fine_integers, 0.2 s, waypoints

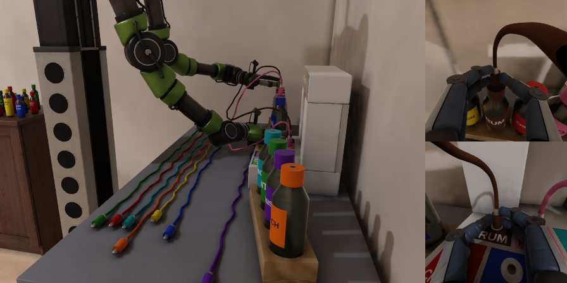R 592 44 91, 98 16 -9, 17 -98 8, 8, tips 0 -12 143, 12 13 146, -12 14 146. L 578 411 222, 99 5 -13, 4 -100 -9, 8, tips 0 12 143, 12 -13 146, -12 -13 146. Base. Camera 483 -1061 396, -13 95 -29, 99 13 0
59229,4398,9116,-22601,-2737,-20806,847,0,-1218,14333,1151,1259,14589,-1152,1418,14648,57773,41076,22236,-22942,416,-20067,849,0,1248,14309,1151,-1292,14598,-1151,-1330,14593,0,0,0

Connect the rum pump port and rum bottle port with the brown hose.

59122,4173,9106,-22892,-2733,-20515,0,0,1844,12470,1152,-1361,13286,-1151,-1411,13251,57846,40978,21917,-23356,306,-19743,0,0,-1735,12495,1152,1360,13284,-1151,1269,13290,-2,2,1
